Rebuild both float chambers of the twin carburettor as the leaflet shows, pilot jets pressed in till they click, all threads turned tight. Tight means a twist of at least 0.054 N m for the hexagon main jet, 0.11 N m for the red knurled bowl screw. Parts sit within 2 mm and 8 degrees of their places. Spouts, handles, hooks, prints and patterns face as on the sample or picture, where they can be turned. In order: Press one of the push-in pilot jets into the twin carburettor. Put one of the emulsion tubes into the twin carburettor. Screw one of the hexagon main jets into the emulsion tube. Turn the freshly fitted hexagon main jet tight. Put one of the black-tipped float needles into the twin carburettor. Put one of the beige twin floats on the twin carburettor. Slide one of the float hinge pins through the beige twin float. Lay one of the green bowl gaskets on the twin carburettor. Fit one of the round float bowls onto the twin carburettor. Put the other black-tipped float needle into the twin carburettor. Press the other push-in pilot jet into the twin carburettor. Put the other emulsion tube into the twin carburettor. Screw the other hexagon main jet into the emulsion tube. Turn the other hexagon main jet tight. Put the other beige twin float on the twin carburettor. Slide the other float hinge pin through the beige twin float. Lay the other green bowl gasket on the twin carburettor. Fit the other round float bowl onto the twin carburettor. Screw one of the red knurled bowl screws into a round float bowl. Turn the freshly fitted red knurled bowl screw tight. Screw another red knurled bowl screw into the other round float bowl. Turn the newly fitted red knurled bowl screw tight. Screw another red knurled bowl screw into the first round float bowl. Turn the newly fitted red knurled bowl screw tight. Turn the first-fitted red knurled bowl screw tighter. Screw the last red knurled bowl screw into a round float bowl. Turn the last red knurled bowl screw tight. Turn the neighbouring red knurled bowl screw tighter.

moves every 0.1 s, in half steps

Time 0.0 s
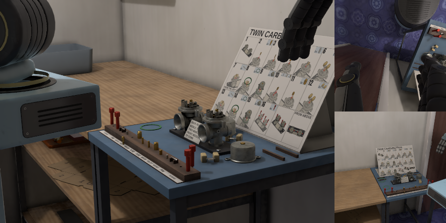C513 R580534503500600501438499578152t500408676i530590678m500590678r470590678e484401487

hold
B495500500
B483500500
B467500500
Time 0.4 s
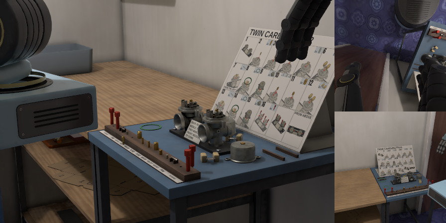C513 R577534501499600500438499578152t500408676i530590678m500590678r470590678e483401486

B453500500
B443500500
B440500501
B443500501
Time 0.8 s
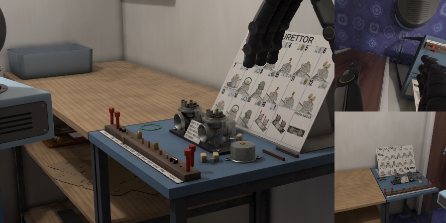C513 R559533487500600501438499578152t500408676i530590678m500590678r470590678e466401473

B453500500
B467500500
B484500500
hold
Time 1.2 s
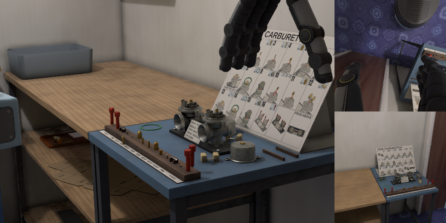C513 R550533480500600501438499578152t500408676i530590678m500590678r470590678e455401464

hold
hold
hold
hold
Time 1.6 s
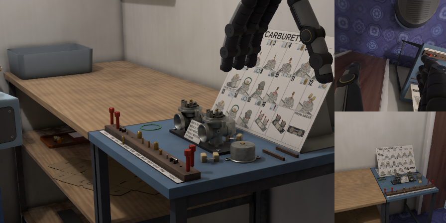C513 R551533480500600501438499578152t500408676i530590678m500590678r470590678e455401464

hold
Ri500502499r500502499
Ri500510495r500510495
Ri500520490r500520490
Ri500523487r500523487
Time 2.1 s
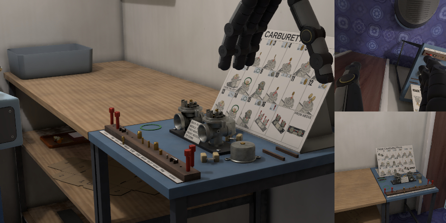C513 R551534480500600501438499578152t500408676i530599674m500590678r470599674e455401464

Ri500524484r500524484
hold
Ri500510492r500510492
hold
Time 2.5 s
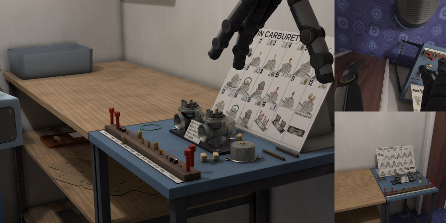C513 R551534480500600501438499578152t500407676i530623659m500590678r470623659e455401464

hold
R496496507t500503500m500497500
R489494520t500507500m500494500
R481494540501502498500t500509500m500491500
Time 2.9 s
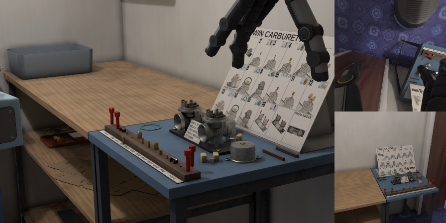C513 R549533483500600501438499578149t500412676i530624657m500585679r470624657e454400464

R471498558503504497500t500510500m500490500
R465500569504504495500t500510499m500490499
R462500572504502495500t500509499m500490499
R464502572503502497500t500507500m500490500
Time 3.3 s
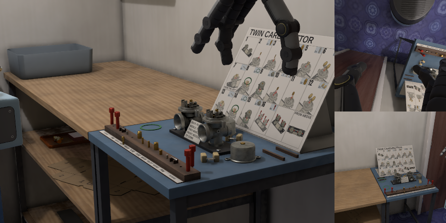C513 R543533496503600503440500580125t500424676i530624657m500572678r470624657e449398469

R464504572503502497500t500506500m500489500
R464506572503504497500t500506500m500489500
R464504572504504495500t500507500m500495500
R462504572504504495500t500508500m500496500
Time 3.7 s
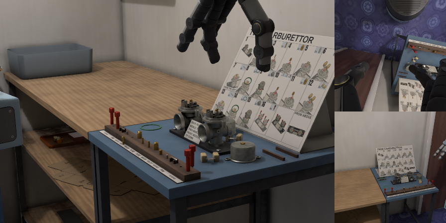C513 R536534511506600504442500581108t500431676i530624657m500562678r470624657e445396473

R464506572504502495500t500508500
R462508572503502497500t500499500m500493500
R464506572505502497500t500509501i500495504m500478499r500495504
R462506572505504497500t500500499i500501499m500500501r500501499
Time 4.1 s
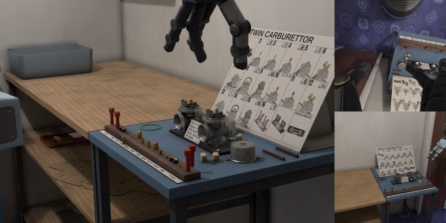C513 R528535525509599506444500583089t500436677i530622659m500549678r470622659e441395477

R464506572504504495500t500504499m500506500
R464508572504502495500t500504499m500509500
R464508572503502497500t500502500i500501499m500505500r500501499
R463508570503502497500m500502500
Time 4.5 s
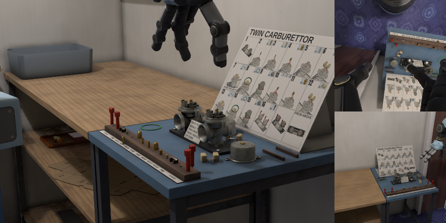C513 R521537540512599507446500584096t500439676i530625657m500558678r470625657e440395481

R464508572503504497500
R464510572504504495500
R464510572504502495500
R464510572504502495500
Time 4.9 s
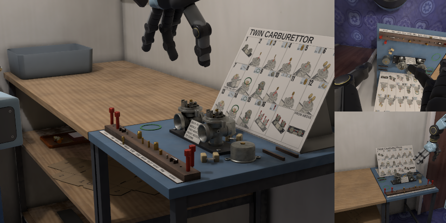C513 R514539554515598509448500585097t500439676i530625657m500559678r470625657e439395486

R462508572503502497500
R464508572503502497500
R465510571503504497500
R465512571504504495500
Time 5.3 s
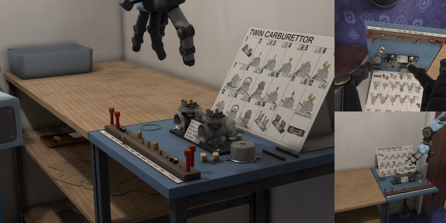C513 R508540567517598510449500586097t500439676i530625657m500559678r470625657e440396491

R465512571504504495500
R464510572504502495500
R465512571504502495500
R466514565503502497500
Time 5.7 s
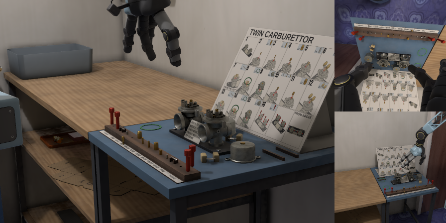C513 R500543583521597511452500588097t500439676i530625657m500559678r470625657e441398499

R470514555503502497500
R478512541
R488510525
R497506510
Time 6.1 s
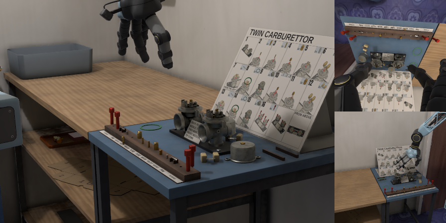C513 R496545590522597512452500588097t500439676i530625657m500559678r470625657e442400505

R499502502
hold
hold
hold
R501506490499492502500t500504500m500497500
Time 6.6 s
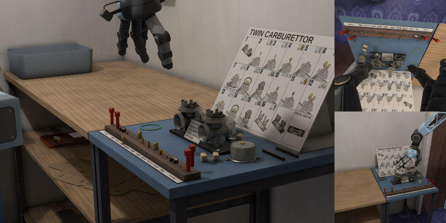C513 R496546590522597512452500588097t500439676i530625657m500559678r470625657e442400505

R502518480497480503500t500507500m500494500
R505544464494464506500t500510500m500491500
R506566456493450510500t500509500m500489499
R508584448490444511500t500507499m500488493
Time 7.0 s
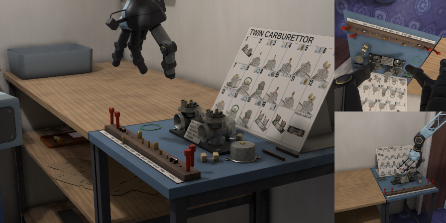C513 R496553584516598513434501575080t500447676i530625657m500551678r470625657e449402503

R508588448488442511500t500507496m500488489e598540483
R506590449486442510500t500509490m500489485e599546488
R506590449487444508500t500510486m500491488
R505590451487446506500t500511486m500491493
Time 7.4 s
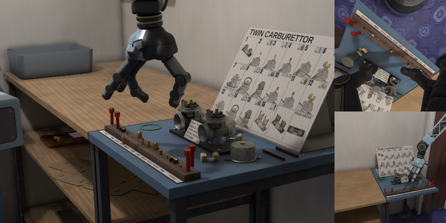C513 R497569575505599510412500547057t500456670i530625657m500536665r470625657e468411501

R505590453488448505500t500510490m500490497
R505584459488452505500m500490499
R503574465489460503500t500504498m500490500
R501554477492474499500t500503500m500495500
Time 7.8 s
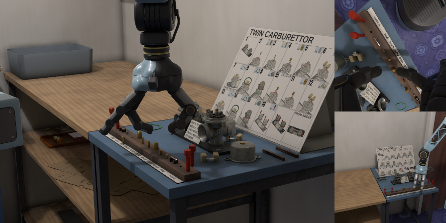C513 R498588565499600502401499511032t500468657i530625657m500523660r470625657e482421503

R500534487496486499500t500504501m500495500
R502514494498494499500t500504501m500496500
R501504498t500506501
Rt500506500
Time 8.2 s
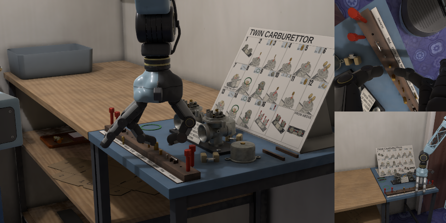C513 R498592564499600500400499504023t500472658i530625657m500518660r470625657e484424505

Rt500505500
Rt500505500
R500506500t500504500
R499518504t500502499i500499501m500496498r500499501
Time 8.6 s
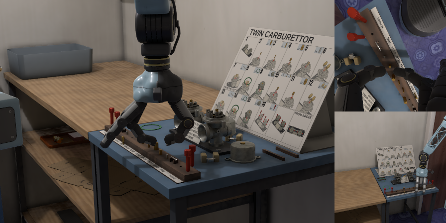C513 R498593564499600500400499504016t500478658i530625657m500518660r470625657e484424506

R499528504t500501500i500501500m500500499r500501500
R499530502t500502500m500501500
R500526500
R500522500i500499501r500499501
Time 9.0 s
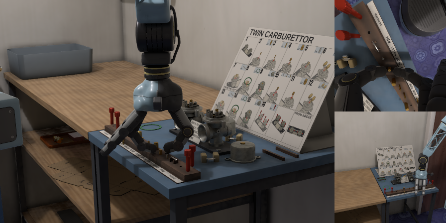C513 R498598564499600500400499504014t500480658i530625657m500517660r470625657e487427510

R500514500
R498510499
Rt500499501
Rt500502500i500499501m500497500r500499501
Rt500504499i500495504m500493498r500495504
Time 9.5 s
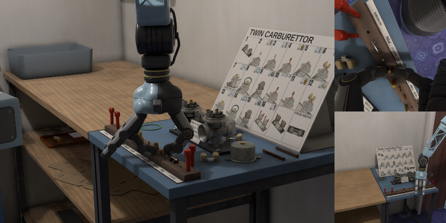C513 R498599564500600500400500504014t500480657i530624657m500518659r470624657e487428511

R500508500t500506498i500491507m500490496r500491507
R501494498i500492507r500492507
R499480497t500503501i500492506m500498500r500492506
R499478497t500498502i500492506m500505503r500492506
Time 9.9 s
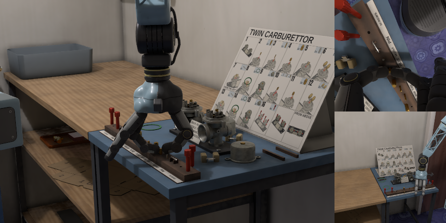C513 R498598564500600500400500504003t500484656i530615665m500511657r470615665e486427509

Ri500496503m500505503r500496503
R500498500t500498501i500501499r500501499
Rt500498501i500511491r500511491
Rt500497501i500511491m500502501r500511491
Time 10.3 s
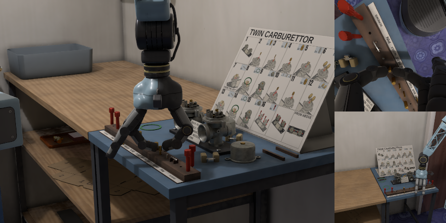C513 R498596564499600500400499504010t500482657i530614666m500516660r470614666e486426508

Rt500503501i500511491m500497501r500511491
Rt500505500m500495500
R499500497m500495500
Rt500505500m500495500
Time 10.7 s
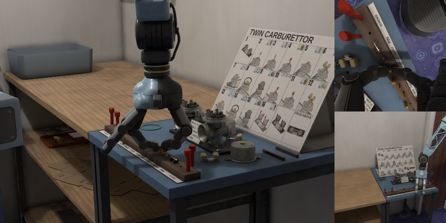C513 R498596564499600500400499504004t500485658i530624657m500513660r470624657e486426508

Rt500500499m500498499
Rt500501499i500496503m500495497r500496503
Rt500502498i500493506m500493495r500493506
Rt500504498i500493506r500493506
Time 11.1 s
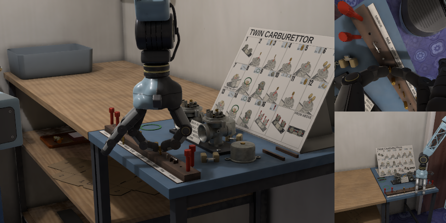C513 R498596564499600500400499504003t500485658i530621660m500511660r470621660e486426508

Ri500492506m500493496r500492506
Rt500504498i500492506r500492506
Ri500492506r500492506
R500498500i500492505m500493497r500492505
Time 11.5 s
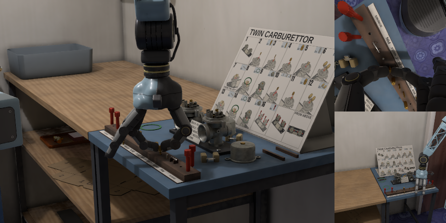C513 R498596564499600500400499504002t500486657i530612667m500511659r470612667e486426508

R500494500i500492505r500492505
R500488500i500492505r500492505
R500480500i500492505r500492505
R500474500
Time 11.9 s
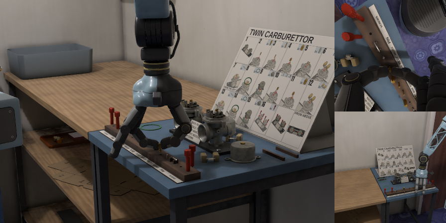C513 R498594564500600500400500504002t500486657i530602673m500511660r470602673e485425507

R500476500
R500486500
R500496500
hold
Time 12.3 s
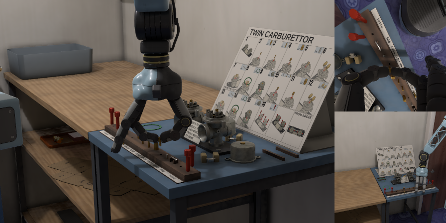C513 R498591564499600500400499504002t500486657i530599675m500511660r470599675e484423505

hold
R499516502
R501528503
R501530503
R502518501
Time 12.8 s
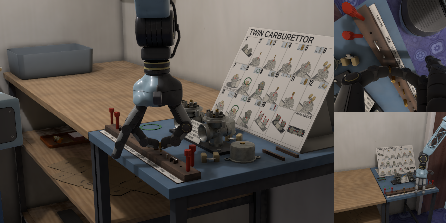C513 R498595564499600500400499504002t500486657i530599675m500511660r470599675e485426508

R500512500
R500512500
R500514500
R498512499
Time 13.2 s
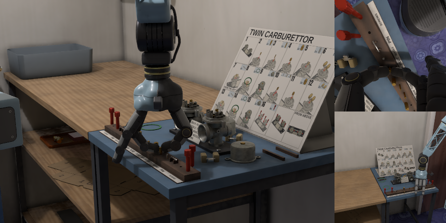C513 R498598564499600500400499504002t500486657i530599675m500511660r470599675e486427509

hold
hold
hold
Rt500502499m500496498
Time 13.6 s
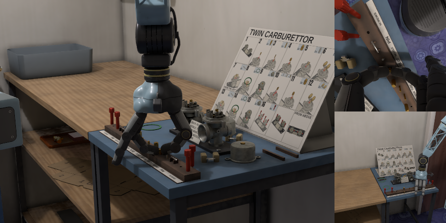C513 R498599564499600500400499504002t500486657i530599675m500511660r470599675e486427510

Rt500499500m500499500
Rm500501500
Rt500499500
Rt500499500m500501500
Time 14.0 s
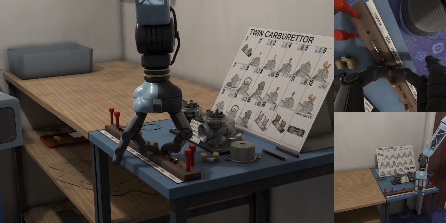C513 R498599564499600500400499504005t500484658i530599675m500512660r470599675e486427510

Rt500499500m500501500
Rt500495500i500502499m500506500r500502499
Rt500493500i500513492m500508500r500513492
Rt500495500i500515491r500515491
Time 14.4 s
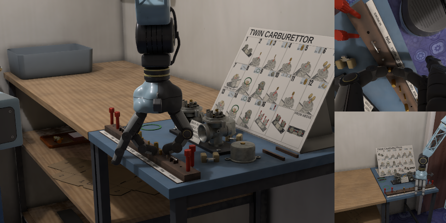C513 R498599564499600500400499504013t500480658i530602673m500517660r470602673e486427510

Rt500499500i500514491m500502500r500514491
R500498500i500511491r500511491
R500494500i500510491
R500490500i500509492r500505496
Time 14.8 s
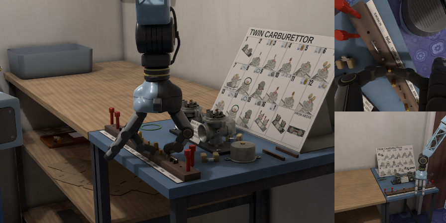C513 R498598564499600500400499504016t500479657i530616664m500519660r470616665e486427510

R500488500i500508493
R500492500r500505496
R500496500i500503497r500505496
Ri500503497r500505495
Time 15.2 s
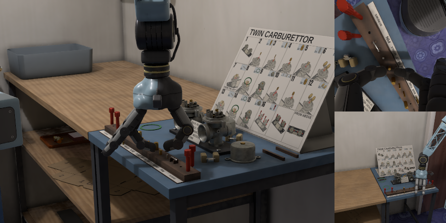C513 R498596564499600500400499504016t500479658i530620661m500519660r470621660e486426509

Rr500504496
Ri500503497r500504496
hold
R501498498i500503497
Ri500507494
R501498498
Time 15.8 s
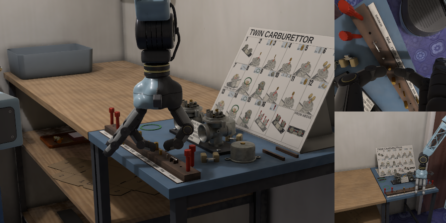C513 R498596564499600500400499504016t500479658i530620661m500519660r470621660e486426508

Ri500508493
Ri500503497
hold
hold
Rt500503500m500497500r500504496
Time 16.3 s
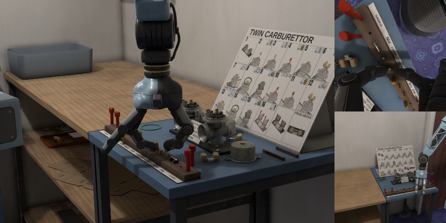C513 R498596564499600500400499504016t500479658i530624657m500519660r470621660e486426508

Rt500505500m500495500
hold
Rt500504500m500495500r500504496
Rt500503500m500495500
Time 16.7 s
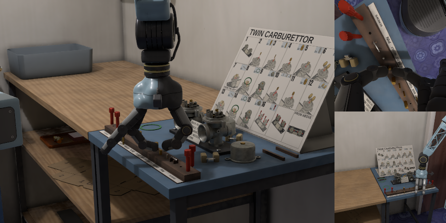C513 R498596564499600500400499504007t500484658i530624657m500514660r470620661e486426508

Rt500503500m500495500
Rt500504500m500495500
Rt500504500m500496500
Rt500501500m500499500
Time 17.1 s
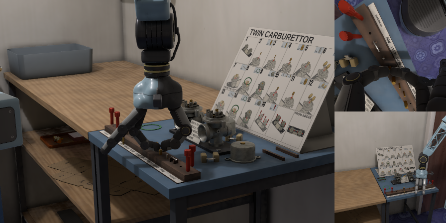C513 R498596564499600500400499504000t500486658i530624657m500510661r470620661e486426508

Rt500501499i500499501m500497498r500504496
Rt500502497i500494505m500494496r500501499
R500500500t500504497i500493506m500492495r500497503
R500494500i500492506r500494505
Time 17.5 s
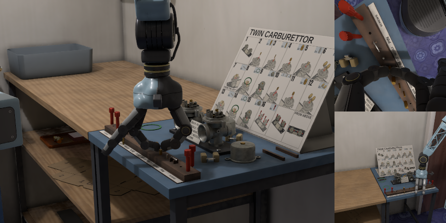C513 R498596564499600500400499504000t500486658i530620661m500509660r470617663e486426508

R500488500t500505497i500492506r500493505
R501480498i500492506r500493505
R500474500i500492505
R500476500i500492505r500495503
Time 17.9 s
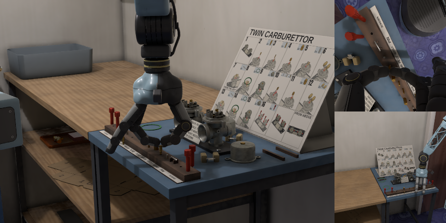C513 R498593564500600500400500504000t500486658i530611668m500509660r470610669e484424506

R500486500i500492505
Ri500492505r500496503
Ri500492505r500495503
Ri500493503r500497502
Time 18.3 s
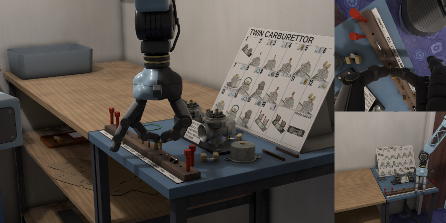C513 R498591564499600500400499504000t500486658i530601674m500509660r470605672e484423505

R500498500500502500500r500501499
R502490507500504500500i500497501r500501499
R507480519500510500500i500498501
R517464543500524500500r500497501
